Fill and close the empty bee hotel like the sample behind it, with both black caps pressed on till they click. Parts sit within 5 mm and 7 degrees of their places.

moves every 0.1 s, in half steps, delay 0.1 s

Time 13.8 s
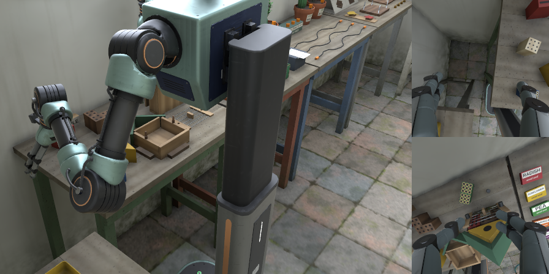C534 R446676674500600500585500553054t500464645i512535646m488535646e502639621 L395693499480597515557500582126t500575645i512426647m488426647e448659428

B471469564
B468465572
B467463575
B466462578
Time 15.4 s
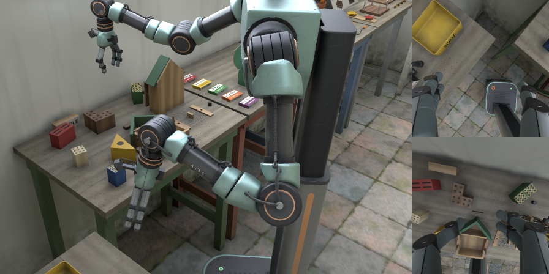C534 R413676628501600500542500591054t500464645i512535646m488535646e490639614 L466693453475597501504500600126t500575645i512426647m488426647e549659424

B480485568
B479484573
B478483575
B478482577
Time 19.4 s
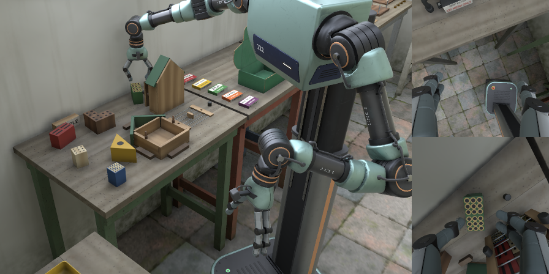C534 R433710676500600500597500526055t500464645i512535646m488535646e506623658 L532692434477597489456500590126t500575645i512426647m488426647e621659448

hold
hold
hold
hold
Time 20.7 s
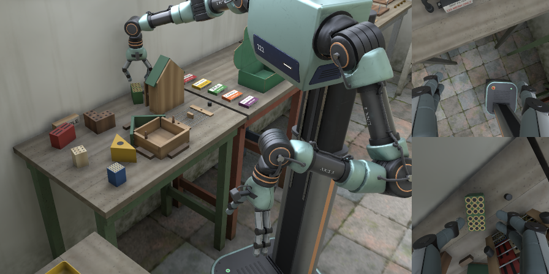C534 R432711675500600500597500526055t500464645i512535646m488535646e505624657 L532692434477597489456500590126t500575645i512426647m488426647e621659448

R493518492
R500524497
R502530499
R503530497
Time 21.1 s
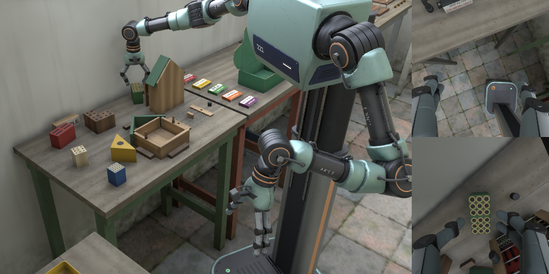C534 R430716674500600500596500527055t500464645i512535646m488535646e502630652 L532692434477597489456500590126t500575645i512426647m488426647e621659448

R502524499t500504500i500496500m500496500
R503514500t500505500i500490500m500490500
R502506499i500494500m500494500
R503500500t500505500i500495500m500495500
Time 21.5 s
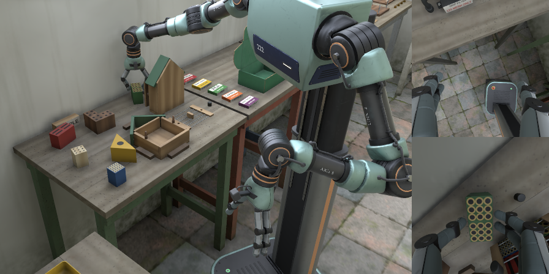C534 R430720674500600500596500527046t500467645i512530646m488530646e500634648 L532692434477597489456500590126t500575645i512426647m488426647e621659448

Rt500505500i500496500m500496500
Rt500505500
Rt500511497i500492498m500492498
Rt500523492i500483495m500483495
Rt500528489i500479493m500479493
R502494499t500524491i500481494m500481494
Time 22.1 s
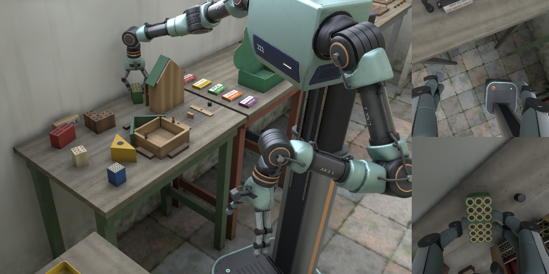C534 R430721674500600500596500527039t500471645i512527646m488527646e500634648 L532692434477597489456500590126t500575645i512426647m488426647e621659448

R500476497498498501500
R496460493498494501500t500522493i500481495m500481495
R487454476500480500500i500482495m500482495
R476458454500466500500t500521493
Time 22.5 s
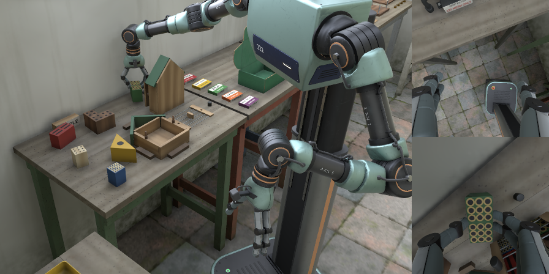C534 R430717673500600500596500529038t500472645i512527646m488527646e501632650 L532692434477597489456500590126t500575645i512426647m488426647e621659448

R468458435500454500500
R469460428500448500500i500483495m500483495
R489456427500444500500t500520493
R513450427498442501500t500520494
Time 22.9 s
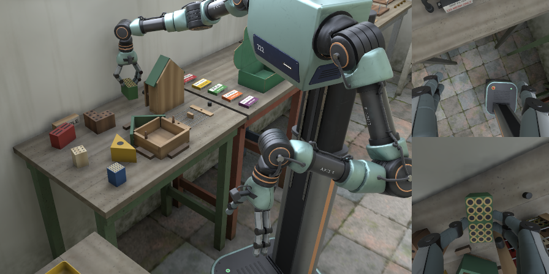C534 R423709662500600500583500556038t500472645i512527646m488527646e500631649 L532692434477597489456500590126t500575645i512426647m488426647e621659448

R529448427498440501500
R535450424500440500500
R542466421500442500500
R550482414499444498500
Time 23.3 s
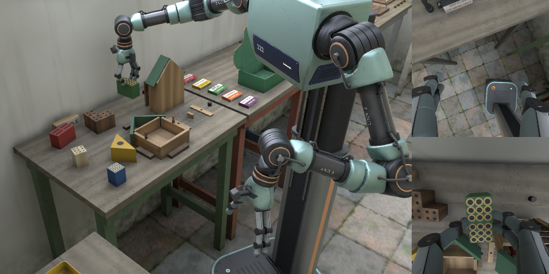C534 R427699647499600500552500585038t500472645i512527646m488527646e504623657 L532692434477597489456500590126t500575645i512426647m488426647e621659448

R556496412497448497500
R557500410497448500500
R560500411497448500500
R561500412499448498500
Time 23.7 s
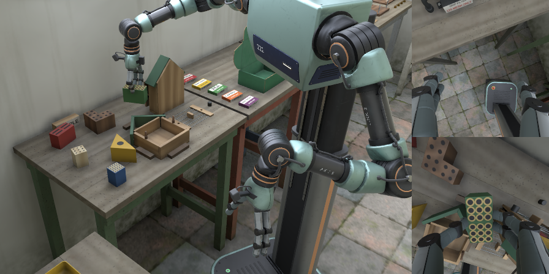C534 R438698628500600500515500599038t500472645i512527646m488527646e506614661 L532692434477597489456500590126t500575645i512426647m488426647e621659448

R560500411499448498500
R557502410498446501500
R557500413498448501500
R557502413500448500500
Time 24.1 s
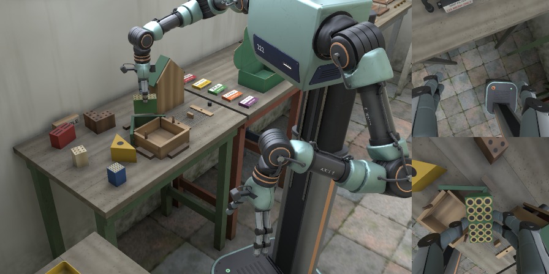C534 R450698609500600500476500597038t500472645i512527646m488527646e510624659 L532692434477597489456500590126t500575645i512426647m488426647e621659448

R558502412500448500500
R557502413499448498500
R554500416499450498500
R549500425500456500500
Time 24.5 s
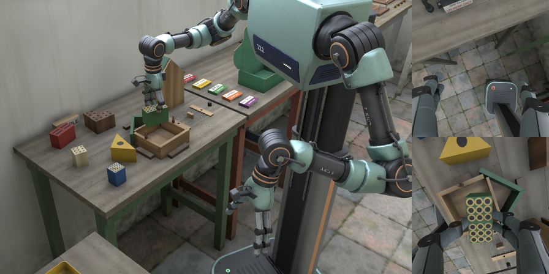C534 R462699591500600500442500581038t500472645i512527646m488527646e519648646 L532692434477597489456500590126t500575645i512426647m488426647e621659448

R541500440500466500500
R527500461500478500500
R513504481500488500500
R506508495
